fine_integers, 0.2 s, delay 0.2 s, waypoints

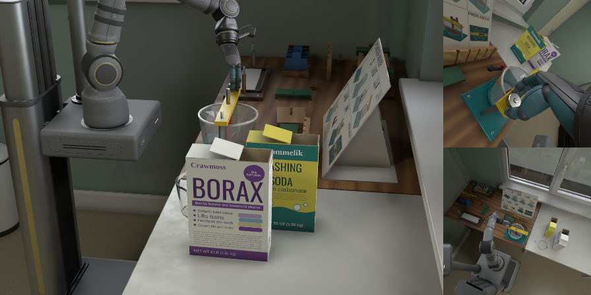R 428 48 177, 0 1 -100, 26 -97 -1, 30, tips 11 17 104, 18 58 105, 3 60 105. Base. Camera 692 -1731 821, -15 89 -42, 99 16 -1
42771,4815,17692,-31093,-4042,-8,2982,1140,1681,10434,1838,5821,10488,324,6027,10522,0,0,0

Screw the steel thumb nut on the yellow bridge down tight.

42542,4980,17692,-25048,-18938,44,2839,1224,1801,10429,1835,5859,10488,324,5960,10517,3,14,1
